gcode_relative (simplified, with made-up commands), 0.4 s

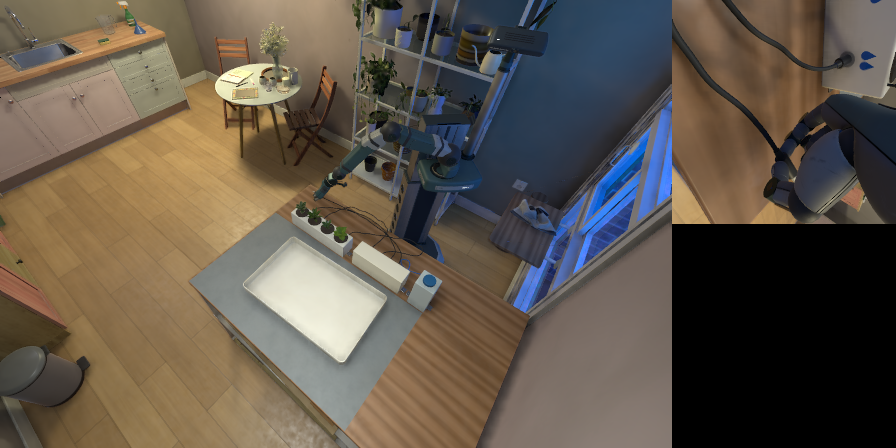R -28 -684 858, -62 -36 -70, 73 -59 -35, 2, tips 18 35 106, 19 58 108, 6 46 62. Base. Camera 1271 -690 2159, -63 6 -77, 8 100 2

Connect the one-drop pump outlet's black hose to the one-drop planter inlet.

G91 G1 X10.0 Y-3.8 Z8.6 A5.3 B8.0 C13.6 S0.0
